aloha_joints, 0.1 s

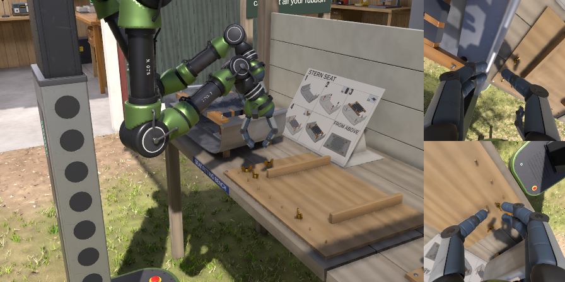R joints -14 -11 128 -29 -88 -138, 420 -193 913, 0 0 -100, -82 57 0, 24, tips 0 -21 146, 12 20 147, -12 20 147. L joints -22 14 112 22 -94 146, 514 9 976, 2 5 -100, 45 -89 -4, 24, tips 0 21 145, 12 -20 146, -12 -20 147. Torso joints 646. Base. Camera -248 -1276 1401, 40 85 -36, 90 -43 -2
[-0.383, 0.243, 1.951, 0.392, -1.638, 2.548, 0.19, 0.000, 0.021, 0.145, 0.012, -0.020, 0.146, -0.012, -0.020, 0.147, -0.239, -0.187, 2.236, -0.500, -1.543, -2.415, 0.19, 0.000, -0.021, 0.146, 0.012, 0.020, 0.147, -0.012, 0.020, 0.147, 0.646, 0.000, 0.000, 0.000]

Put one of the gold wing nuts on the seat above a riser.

[-0.465, 0.290, 1.750, 0.447, -1.532, 2.429, 0.19, 0.000, 0.021, 0.146, 0.012, -0.020, 0.146, -0.012, -0.020, 0.147, -0.239, -0.187, 2.236, -0.500, -1.545, -2.416, 0.20, 0.000, -0.021, 0.146, 0.012, 0.021, 0.146, -0.012, 0.020, 0.147, 0.646, 0.000, 0.000, 0.000]
